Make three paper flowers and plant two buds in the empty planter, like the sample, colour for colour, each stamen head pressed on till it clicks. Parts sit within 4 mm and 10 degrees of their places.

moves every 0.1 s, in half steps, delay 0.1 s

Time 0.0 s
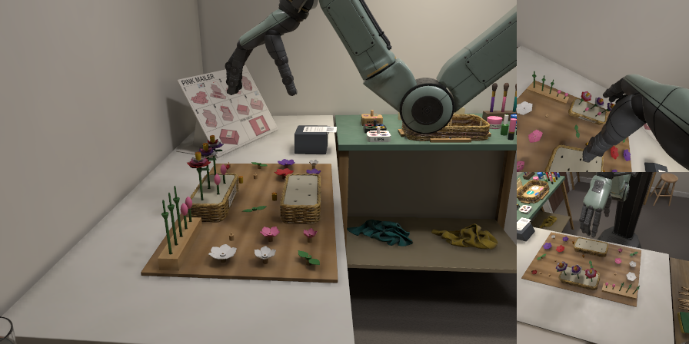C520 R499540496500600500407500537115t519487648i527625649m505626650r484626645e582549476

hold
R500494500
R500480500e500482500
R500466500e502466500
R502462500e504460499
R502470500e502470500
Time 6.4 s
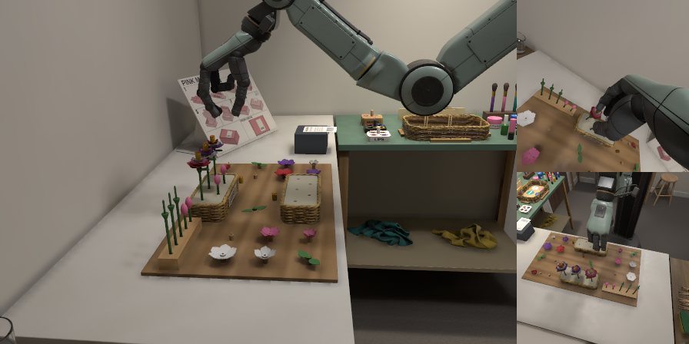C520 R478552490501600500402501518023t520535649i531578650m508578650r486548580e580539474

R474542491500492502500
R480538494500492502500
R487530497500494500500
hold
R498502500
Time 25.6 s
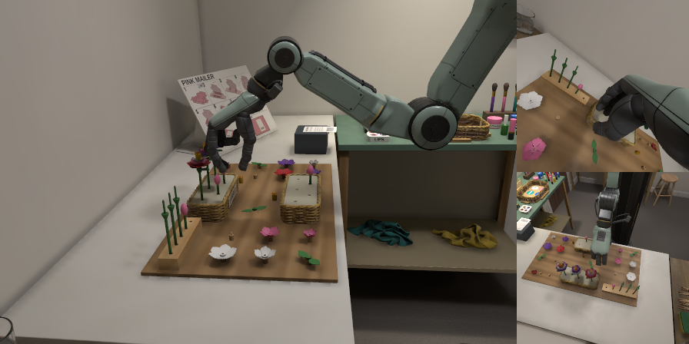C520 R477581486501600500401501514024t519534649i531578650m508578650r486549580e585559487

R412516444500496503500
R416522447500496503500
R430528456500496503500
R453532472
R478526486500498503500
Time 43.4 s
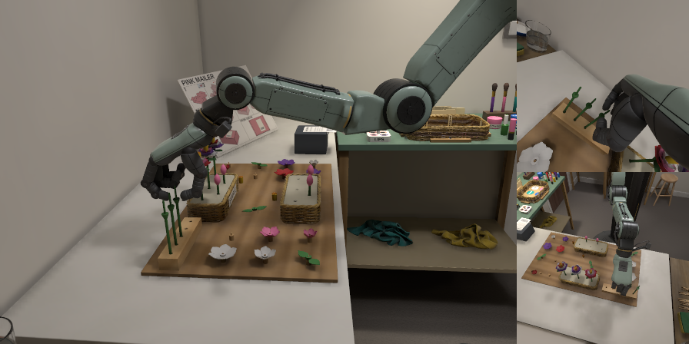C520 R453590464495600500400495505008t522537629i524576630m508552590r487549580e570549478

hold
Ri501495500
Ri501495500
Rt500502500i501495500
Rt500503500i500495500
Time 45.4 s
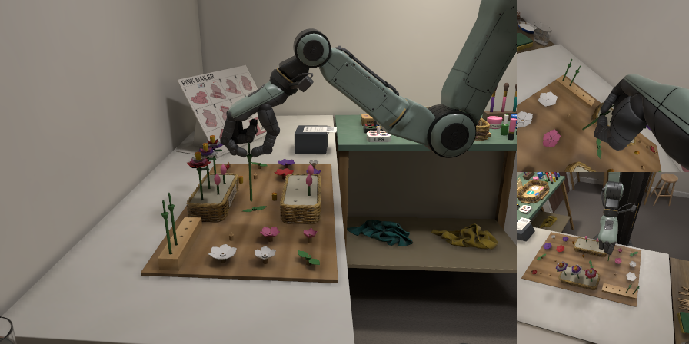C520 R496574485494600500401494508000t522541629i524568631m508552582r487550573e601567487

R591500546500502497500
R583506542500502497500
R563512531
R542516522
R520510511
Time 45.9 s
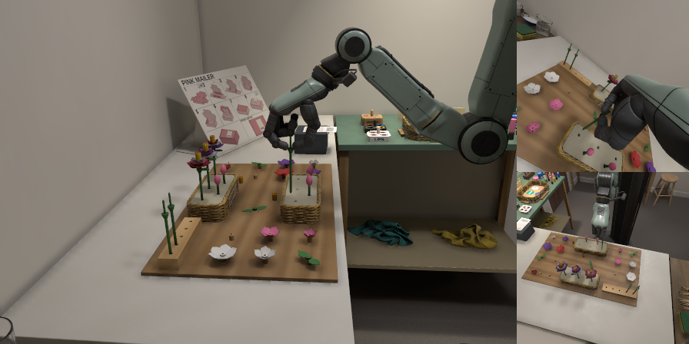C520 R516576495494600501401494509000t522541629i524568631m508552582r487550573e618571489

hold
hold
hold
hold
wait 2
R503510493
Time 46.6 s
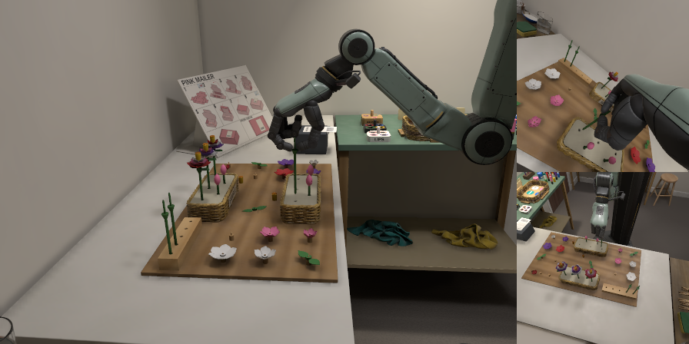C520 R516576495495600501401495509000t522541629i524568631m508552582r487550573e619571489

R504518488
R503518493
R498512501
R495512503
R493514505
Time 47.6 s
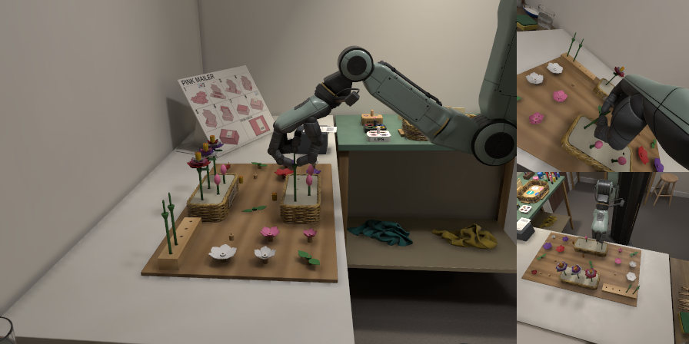C520 R516586495495600501401495509000t522541629i524568631m508552582r487550573e625572488

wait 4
Rt500502499i500498499
Rt500499500i500499500
Ri500501500
Rt500499500
Rt500499500i500503500
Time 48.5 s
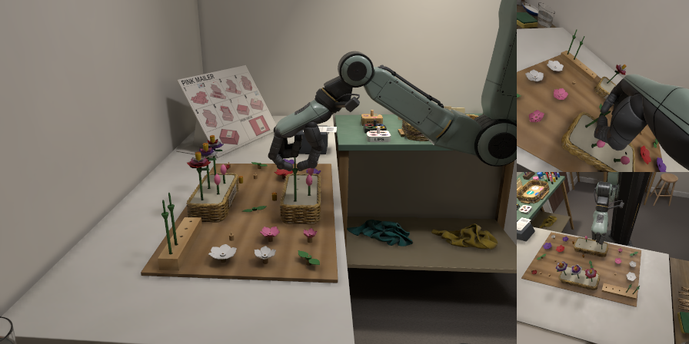C520 R516588495495600501401495509001t522541629i524568631m508552582r487550573e625572488

Rt500496500i499506500m500500503r500499503
Rt500494500i499507500m500500505r500499505
Rt500496500m500500506r500499505
Rm500500503
Rm500500502r500500502
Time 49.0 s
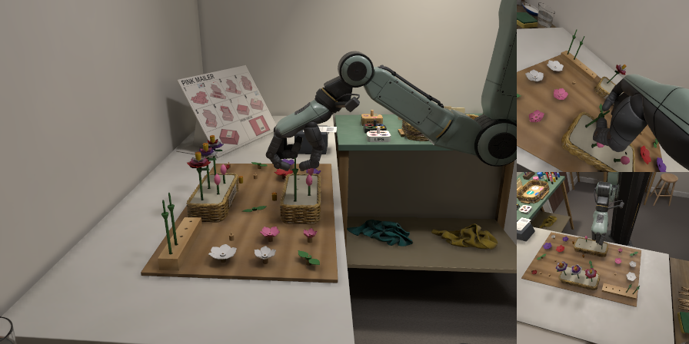C520 R516588495495600501401495509009t522535629i523576631m508552588r487548578e625572488

R500490500
R500472500
R497458500
R495456496500502500500
R477460484
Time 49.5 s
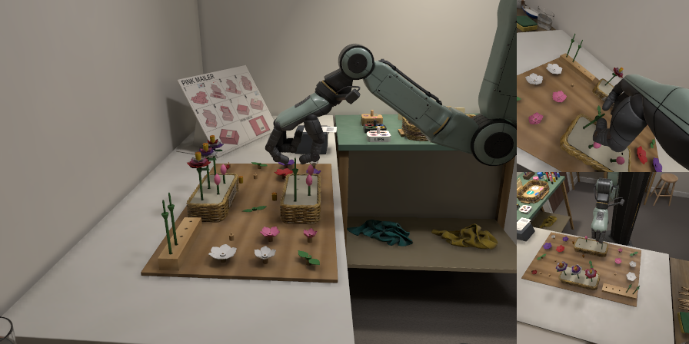C520 R516581495495600501401495510009t522535629i523576631m508552589r487548580e621571488

R448470468m500500501
R425480455499502498500
R412488447500504500500
R407490443
R407492443498504501500
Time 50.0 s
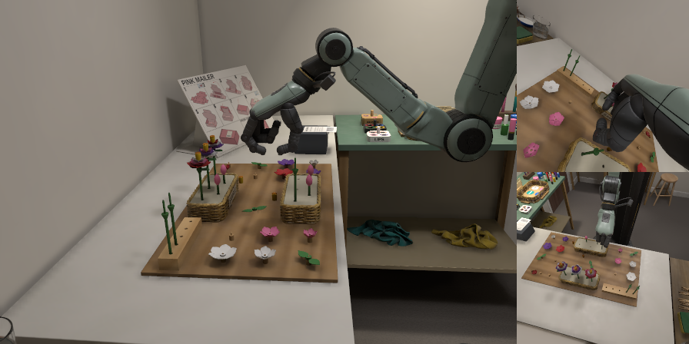C520 R498575484496600501401495512009t522535629i523576631m508552590r487548580e600566485

R405496442498504501500
R405498442
R405500442500502503500
R405502442500504503500
R407506443
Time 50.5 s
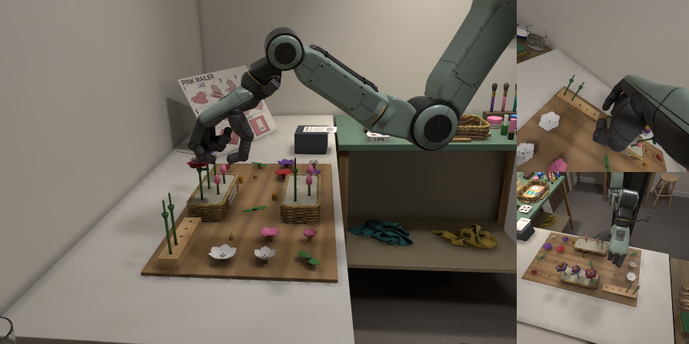C520 R472574468496600501401496515009t522535629i523576631m508552590r487548580e579555478

R410510446500504503500
R425514455
R448516468
R471514483
R489508495
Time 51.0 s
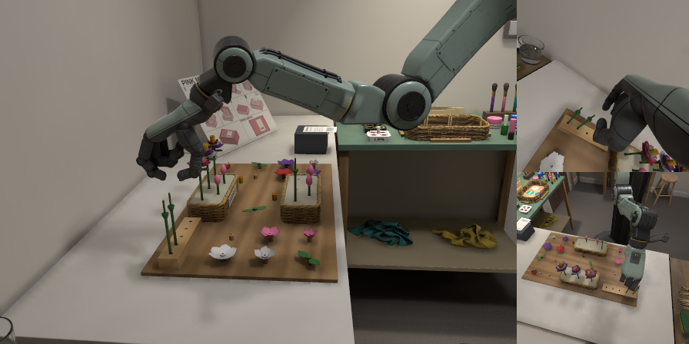C520 R452577455496600501402496517009t522535629i523576631m508552590r487548580e566544472

hold
hold
hold
hold
hold
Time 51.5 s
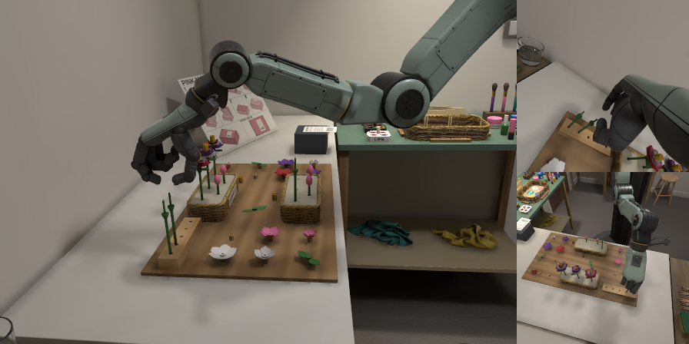C520 R452578455495600501402495517009t522535629i523576631m508552590r487548580e566545472

hold
R501516502
R501534502
R501546502
R500546500
R500538500
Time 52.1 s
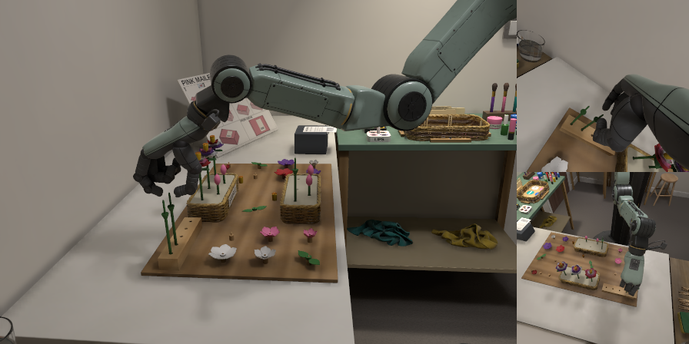C520 R452587456495600501402495517009t522535629i523576631m508552590r487548580e568546472

R500526500
hold
R500502500
R500500500
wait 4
R503500500t501504500i501496500
Rt501505500i501494500
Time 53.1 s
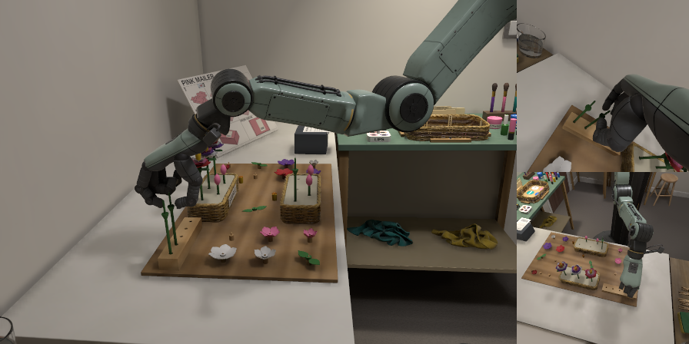C520 R452590455495600501402495517009t522536629i523576631m508552590r487548580e568547473

hold
Ri500494500
Ri501494500
Rt500502499i501494499
Rt500499499i500499499
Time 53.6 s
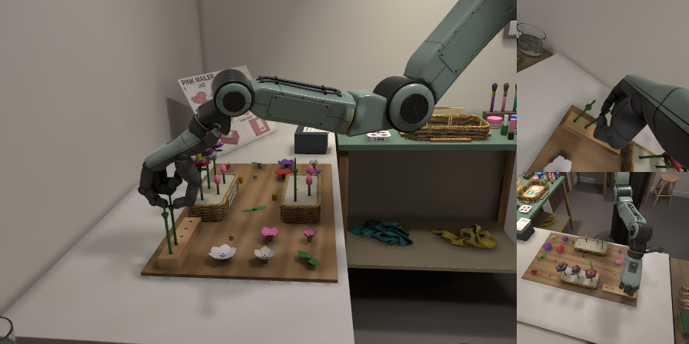C520 R452590455495600501402495517000t523540629i525567631m508552590r487548580e569547473

R500496500t500502498i500498498m500500498r500500498
R500484500m500500496r500500497
R501468502t500503499r500500496
R505460504m500500496r500500497
R512458511m500500497r500501497
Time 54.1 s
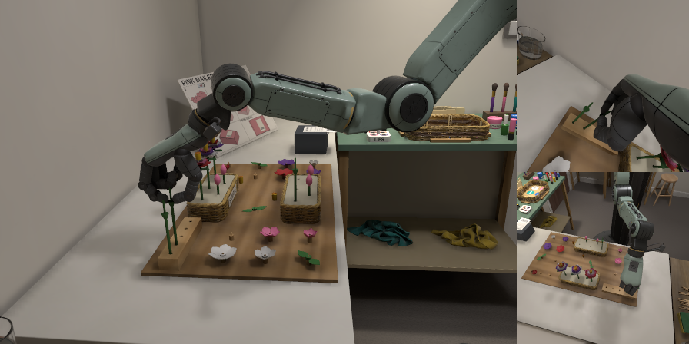C520 R452586456495600501402495517001t522540628i525567631m508552586r487549576e568546473

R536466531m500500497
R561474552
R576480566500502500500
R581482570
R582486572
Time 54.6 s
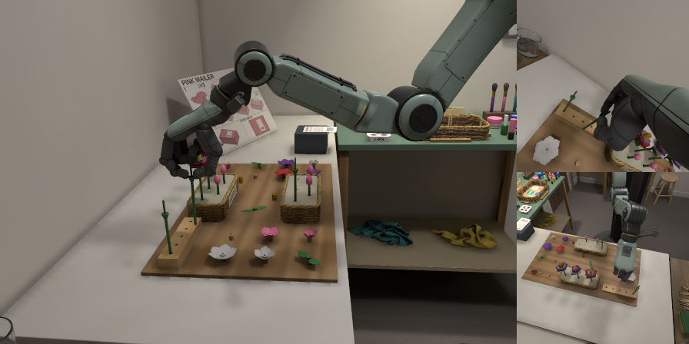C520 R466578468494600500402494518001t522540629i525567631m508552583r487549574e580556479

R583490573
R583492573
R583492573
R583494573
R585496572
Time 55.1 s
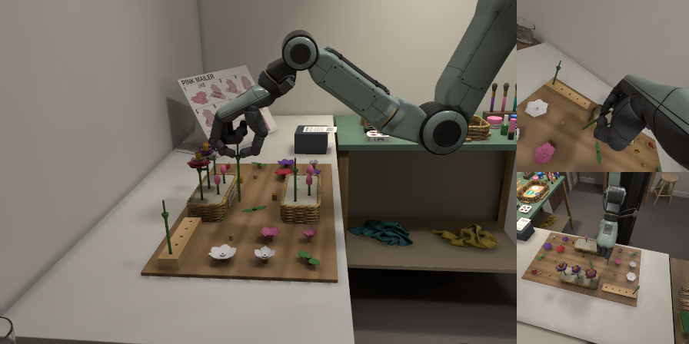C520 R489574488494600500402494518001t522540629i525567631m508552583r487549574e598565487

R585496572
R583498573
R582504572
R576506566
R557510550
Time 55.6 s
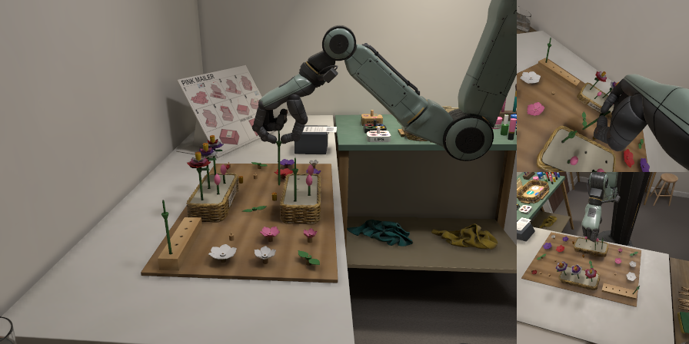C520 R512574507494600500402494518001t522540629i525567631m508552583r487549574e615570492

R536514534
R517512517
hold
R500502500502500499500
hold
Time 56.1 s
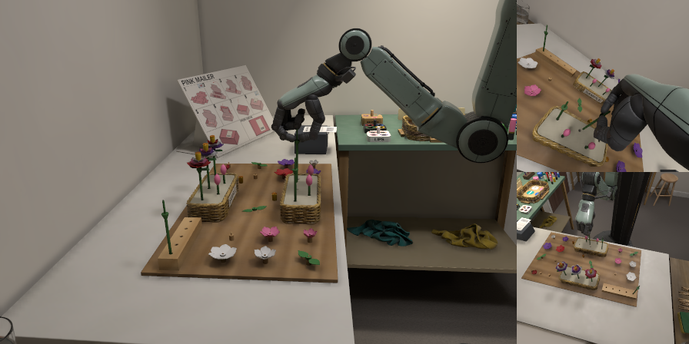C520 R519576514495600501402494518001t522540629i525567631m508552583r487549574e619571492

hold
hold
hold
R503508493
R505516489
R504518495
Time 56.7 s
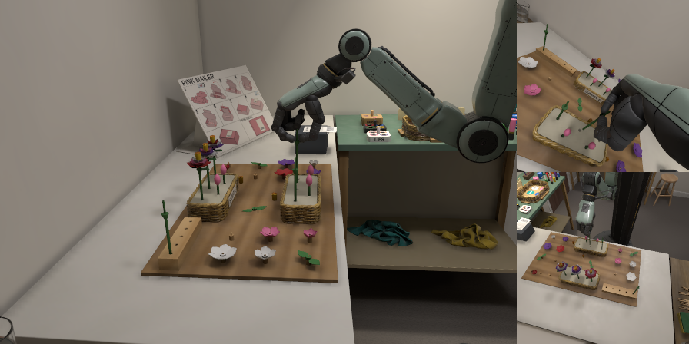C520 R519578513495600501402495518001t522540629i525567631m508552583r487549574e621571491

R498514501
R495512503
R495512503
R498520504
R501526502
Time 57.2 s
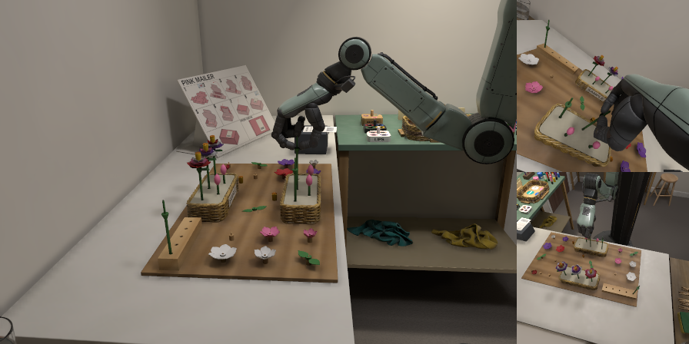C520 R519582513495600501402495518001t522540629i525567631m508552583r487549574e622572490

R501528502
R500526500
R500516500
hold
hold
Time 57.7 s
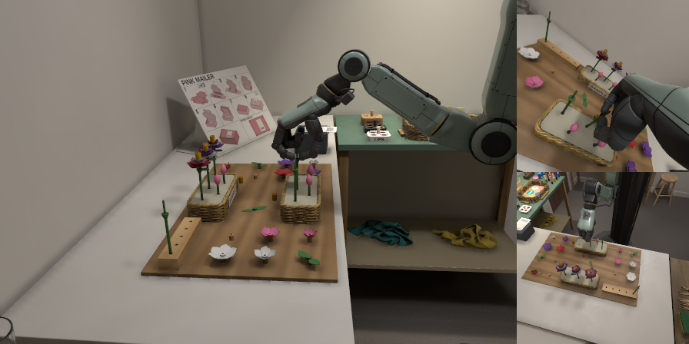C520 R519588513495600501402495518001t522540629i525567631m508552583r487549574e625572490

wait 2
Rt500501500i500499500
Rt500500499i500499500
Rt500499500i500501500
hold
Rt500498500i500502500
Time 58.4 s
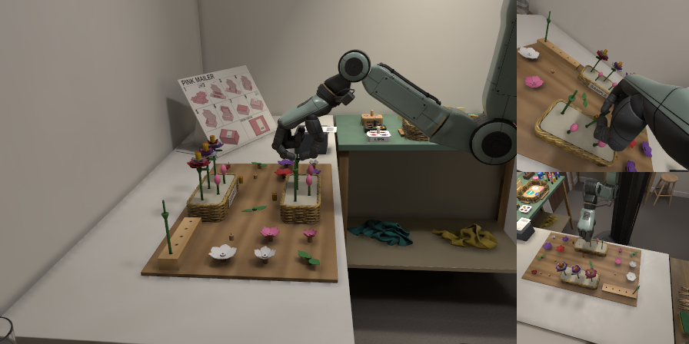C520 R519588513495600501402495518001t522539628i525568631m508552583r487549574e625572490

Rt500496500i499507500m500500503r500499503
Rt500495500i499509500m500499504r500499504
Rt500497501m499500505r500499504
Rt500500501m499500504r500500503
Rt500501500
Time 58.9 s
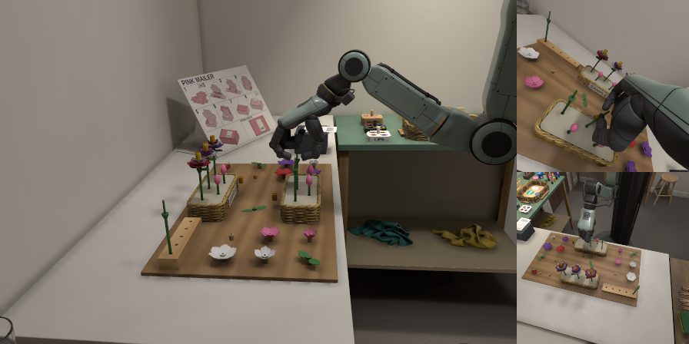C520 R519588513495600501402495518010t522535629i524577631m508552588r487548578e625572490

R500492500
R500474500m500501501
R499460498
R496454498
R481458484
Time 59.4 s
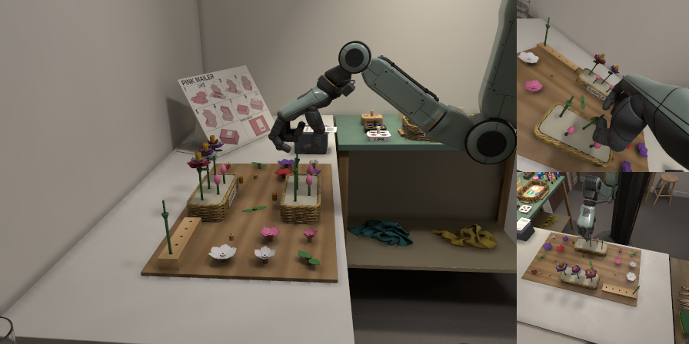C520 R519580513494600501402494518010t522536629i524577631m508553589r487549579e621571491

R461472462
R443482443499498498500
R430488432
R424490426500498500500
R423492425
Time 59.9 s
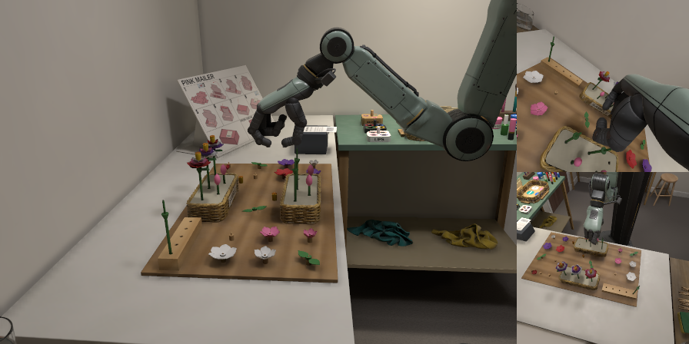C520 R503575497496600501402496517010t522536629i524577631m508553589r487549579e606568490

R424494426
R424496426500498503500
R426498425
R424498426498498501500
R425498428
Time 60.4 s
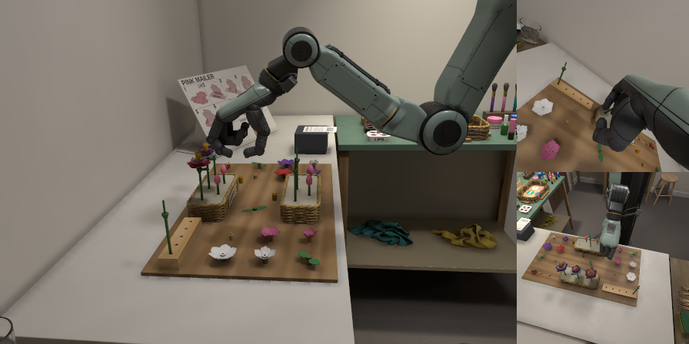C520 R481574477496600501401496516010t522536629i524577631m508553589r487549579e588561483

R425500428500498503500
R425504428
R424504426500498503500
R425506428
R427510431500498503500
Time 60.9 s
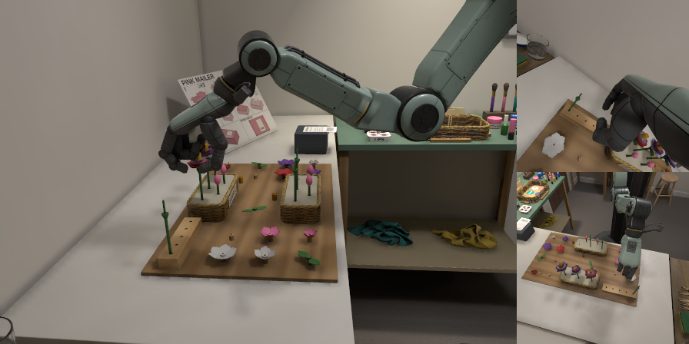C520 R461575456496600501401496514010t522536629i524577631m508553589r487549579e572550473

R440512442
R460514460498498501500
R478514479
R491506494
R498502501500500503500
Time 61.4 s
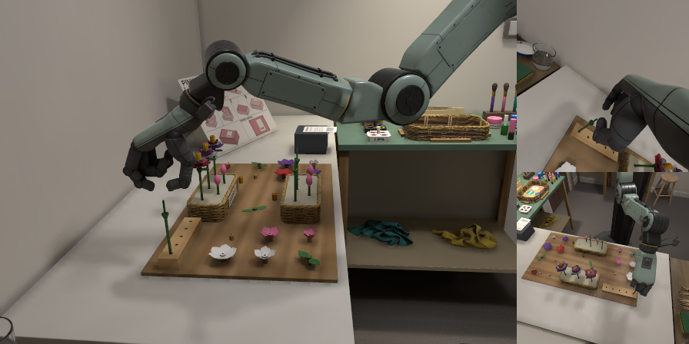C520 R450578446496600501401496513010t522536629i524577631m508553589r487549579e564542468

hold
hold
hold
hold
hold
R501516502
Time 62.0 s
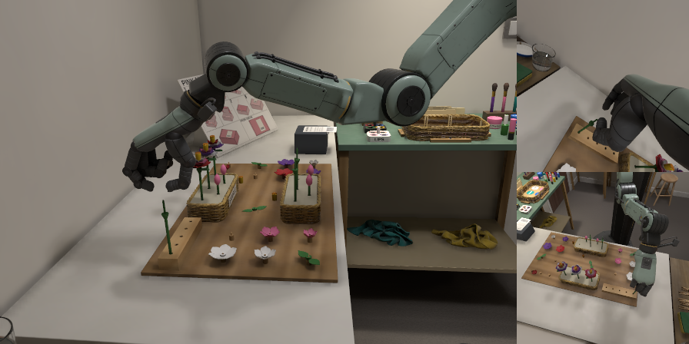C520 R450578446495600501401495513010t522536629i524577631m508553589r487549579e565542468

R501534502
R501546502
R501546502
R500538500
R500526500
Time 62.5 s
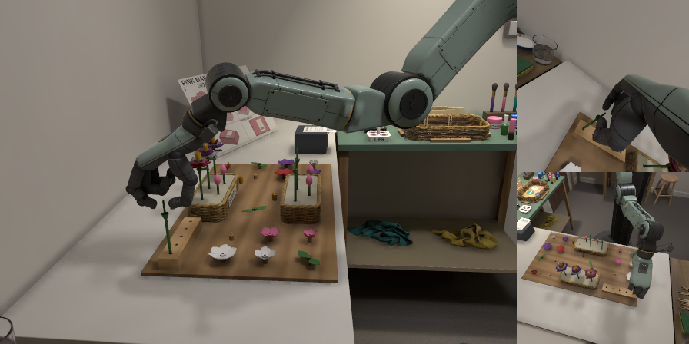C520 R451589447495600501401495513010t522536629i524577631m508553589r487549579e566544469

R500512500
hold
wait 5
Rt500503500i500496500
R503502500t500504500i500495500
Ri501494500
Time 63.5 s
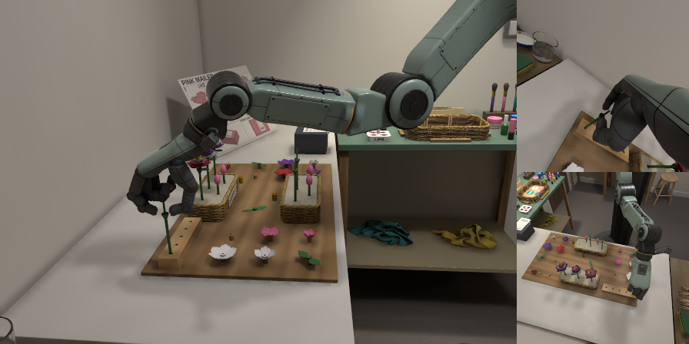C520 R450590447495600501401495513007t522537628i524576631m508553589r487549579e567544469

Rt500502500i501494499
Rt500501500i501494499
Rt500501500i500495500
Rt500503500i500495500
Rt500501500i500498500
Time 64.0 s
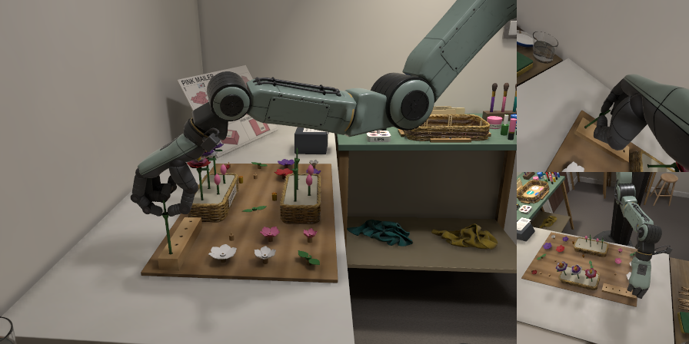C520 R451590447495600501401495513001t522540629i525568631m508553589r487549579e567545469

R500500500t500501499i500499499m500500499r500500499
Rm500500496r500500497
Rt500503499i500497499r500500496
Rm500500496
Rm500500497r500501497
hold
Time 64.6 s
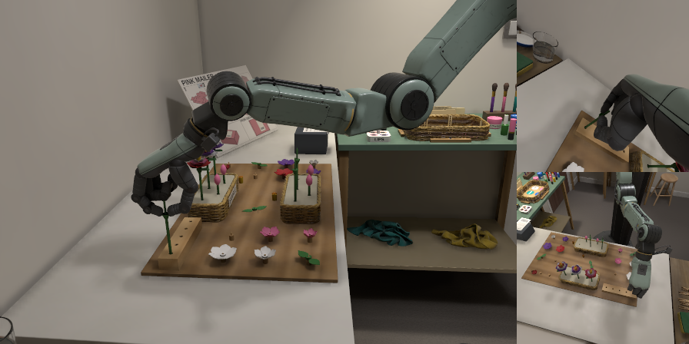C520 R451590447495600501401495513000t522540629i524567631m508553584r487549575e567544469

hold
hold
R500492500
R500476500
R501464502
R505460507
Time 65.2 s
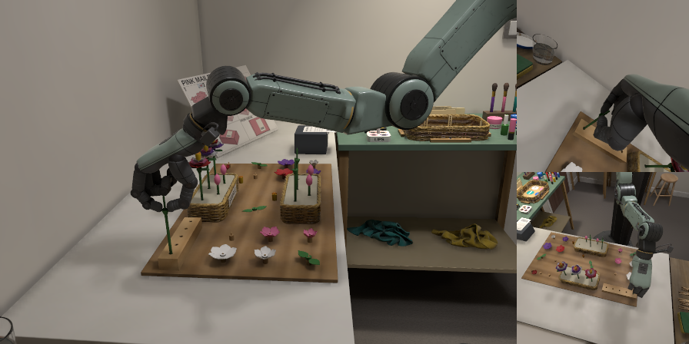C520 R451586447495600501401495513000t522540629i524567631m508553583r487550574e566544469

R519462523500502500500
R542470549
R558480569499502498500
R566484581499504498500
R569488584502504499500
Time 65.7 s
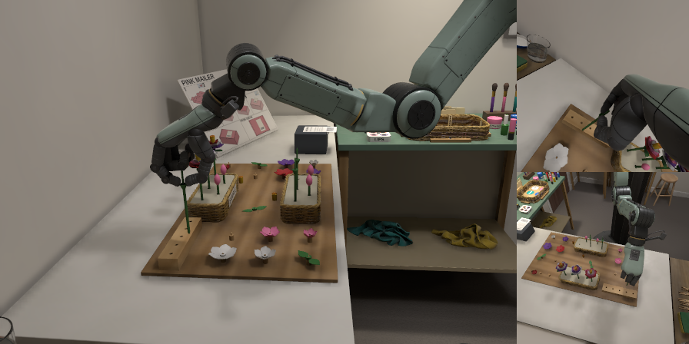C520 R462578461494600500401494515000t522540629i524567631m508553583r487550574e575553476

R569490584502504499500
R569490584500504497500
R570492585500504497500
R570494585
R570494585500504497500
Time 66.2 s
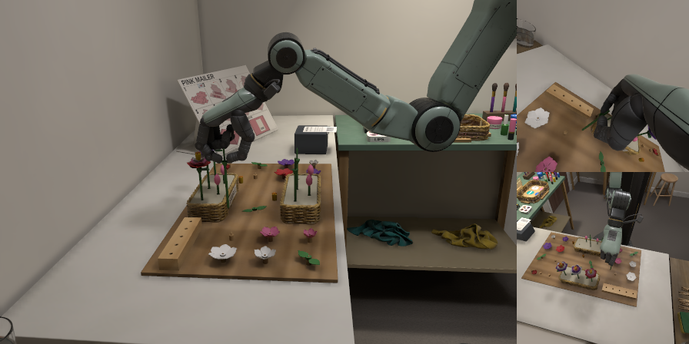C520 R482575484494600501402494518000t522540629i524567631m508553583r487550574e590562485

R570494585
R570496585500504497500
R570496585
R570498585500504500500
R570498585500504500500
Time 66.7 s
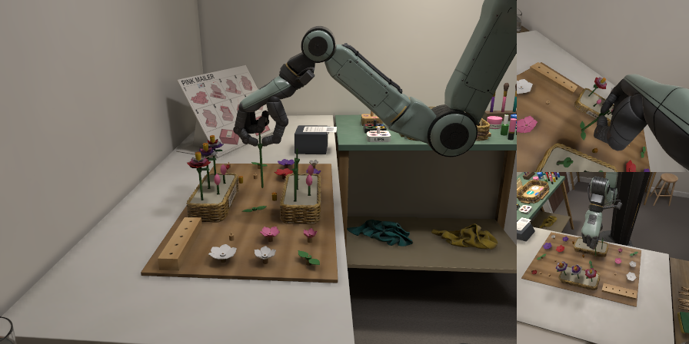C520 R501574507494600501403494522000t522540629i524567631m508553583r487550574e604567492

R569500584500504497500
R567502582500504497500
R566504581502504499500
R557508567
R539512548
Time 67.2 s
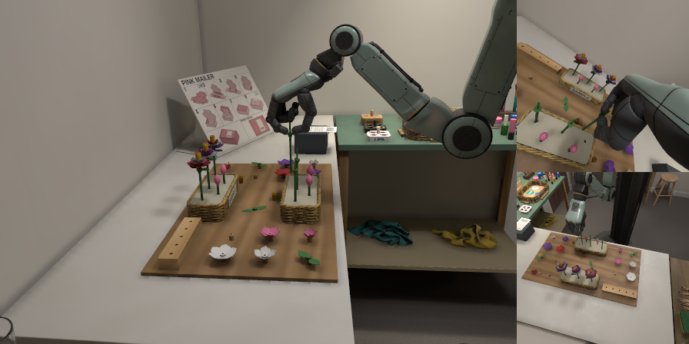C520 R519575528494600501403494525000t522540629i524567631m508553583r487550574e615570496

R522512528500502497500
R508506511
Ri501497498m500500499r500500499
hold
hold
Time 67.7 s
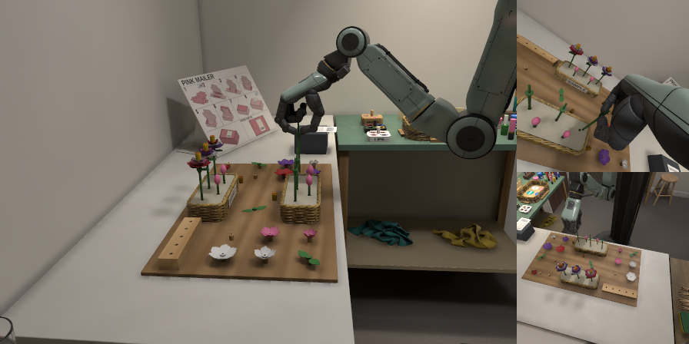C520 R522576532496600501403495525000t522540629i525567631m508553583r487550573e617570496

R500500500
hold
hold
R501510494
R503518490
R501516494
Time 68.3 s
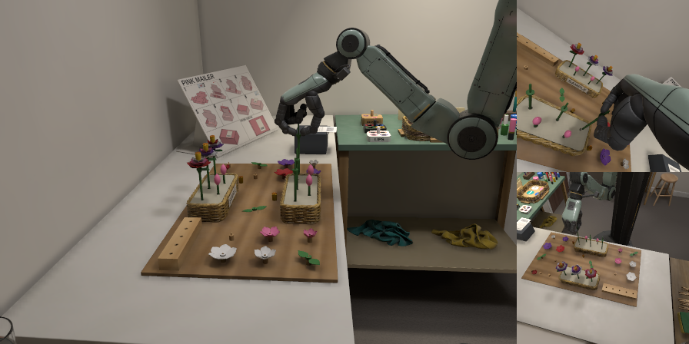C520 R522578531496600501403496525000t522540629i525567631m508553583r487550573e618571495

R497512502
R496512505
R496514505
R500520503
R501526502501500502500
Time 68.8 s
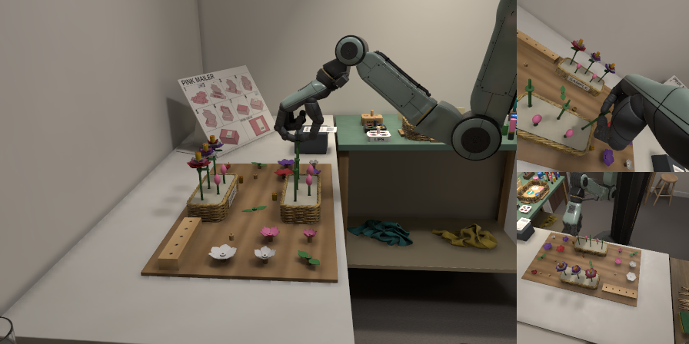C520 R521582532496600501403496525000t522540629i525567631m508553583r487550573e620571495

R503530500
R503526500
R500516500
hold
R500500500
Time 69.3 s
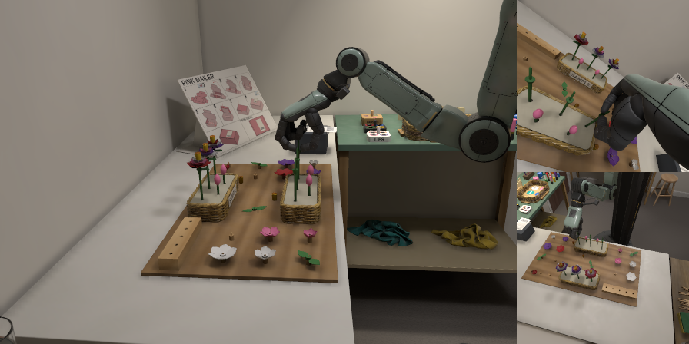C520 R521588532495600502403495525000t522540629i525567631m508553583r487550573e623571493

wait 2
Rt500501499i500498499
Rt500500499i500499500
Rt500499500i500501500
Rt500499500
Rt500498500i500502500
Rt500496500i499507500m500500503r500499503
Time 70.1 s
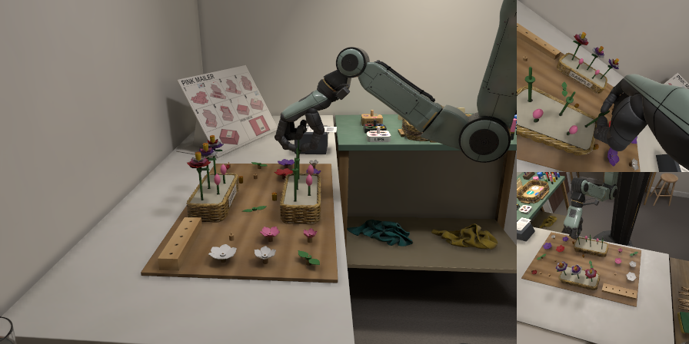C520 R521588532495600502403495525002t522539629i525568631m508553583r487550573e623571493

Rm500500505r500499505
Rt500499500m500500505r500499505
Rt500501500r500500504
Ri500501499m500500502
R500490500m500500502
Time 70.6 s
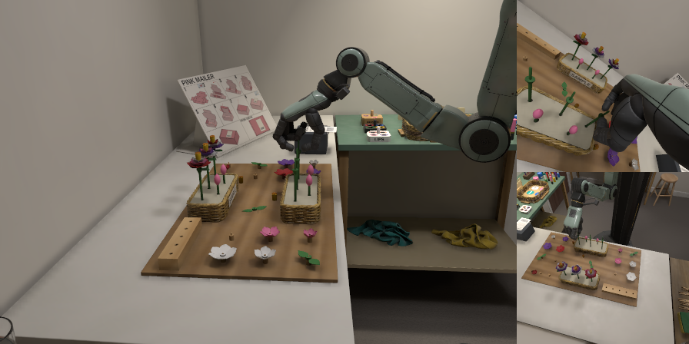C520 R521588532495600502403495525007t522537629i524574631m508553588r487549579e623571493

R500474500
R500462500
R502454499
R500452483499496498500
R497454458499490498500
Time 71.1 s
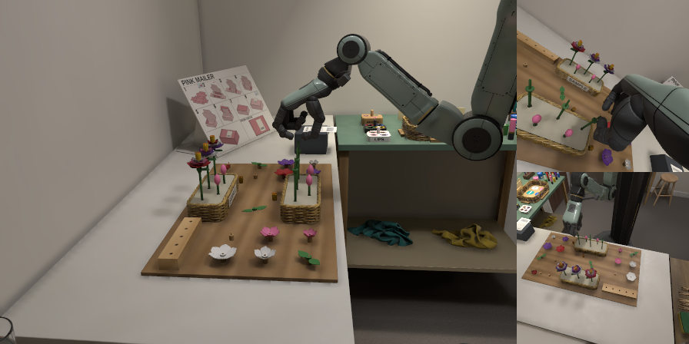C520 R522577530495600502403495524007t522538629i524575630m508553589r487549579e618571495

R497466433499488498500
R497484412499486498500
R496498400499484498500
R496508400499484498500
R496516400499484498500
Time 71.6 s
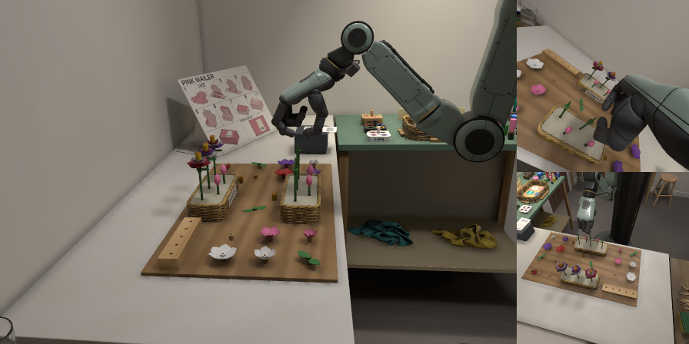C520 R521574507496600501401496511007t522538629i524575630m508553589r487549579e618571491

R496520400499484498500
R497524402499484498500
R497526402499484498500
R495530403499484498500
R497536405497484500500
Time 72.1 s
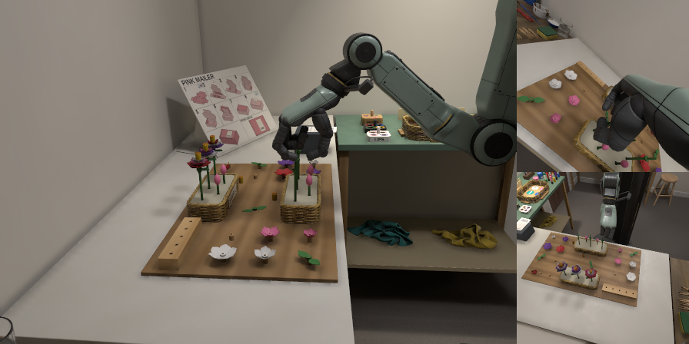C520 R520580479498600501400498496007t522538629i524575630m508553589r487549579e622572486

R498540406497484500500
R497542409497484500500
R497548412497484500500
R496554415497484500500
R496562422499484498500
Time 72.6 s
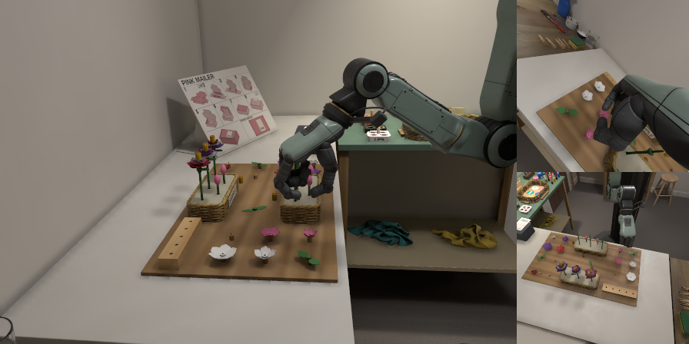C520 R519593454499600500402500481007t522538629i524575630m508553589r487549579e624572484

R496568435500486500500
R497566453498488501500
R498554477497490500500
R499534491497494500500
R499514498
